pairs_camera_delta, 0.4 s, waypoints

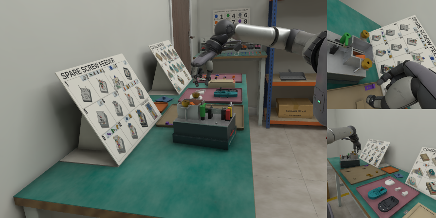R 135 -92 948, 4 95 30, -92 15 -36, 13, tips 13 21 105, 13 58 105, 6 36 62, -8 34 55. Base. Camera 369, -6 -95 -30

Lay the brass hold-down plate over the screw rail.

position x=+24 y=-2 z=+163 rotation rx=+0.9 ry=+10.5 rz=+2.1 thumb thumb_x=+0 thumb_y=-1 thumb_z=+0 index index_x=+0 index_y=+0 index_z=+0 middle middle_x=+0 middle_y=+0 middle_z=+0 ring ring_x=+0 ring_y=+0 ring_z=+0 | base forward=+0 left=+0 turn_left=+0.0
